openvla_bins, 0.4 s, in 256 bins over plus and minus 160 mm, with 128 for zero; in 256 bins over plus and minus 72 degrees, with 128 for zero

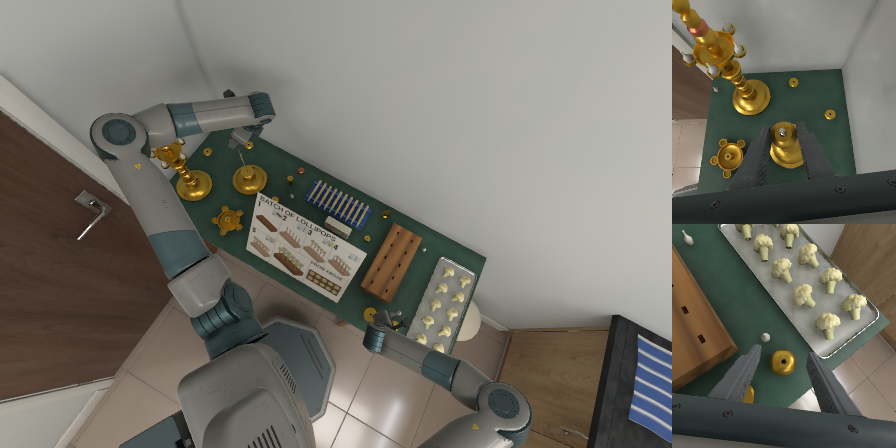R 220 369 1119, 40 16 90, 31 90 -30, 68. L -345 -289 1060, -53 10 84, 37 -86 34, 37. Base. Camera 1227, 9 -34 -94

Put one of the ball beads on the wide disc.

128 128 128 128 128 128 135 121 153 200 128 128 128 54 128 128 128
